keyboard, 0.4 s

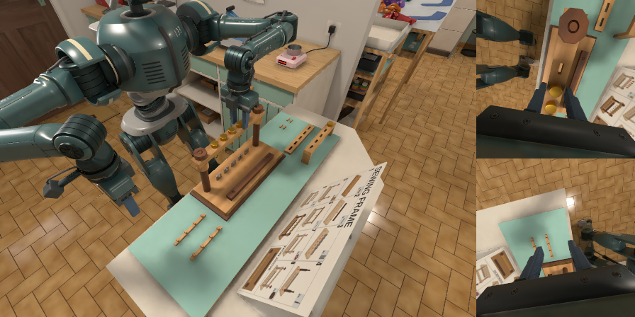R -265 470 292, 0 100 0, -78 0 63, 48. L -3 487 607, 0 100 1, 78 0 -63, 36. Base. Camera 712, -1 74 68, 100 2 0

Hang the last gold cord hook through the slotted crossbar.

L> d24 r32 w9 z6
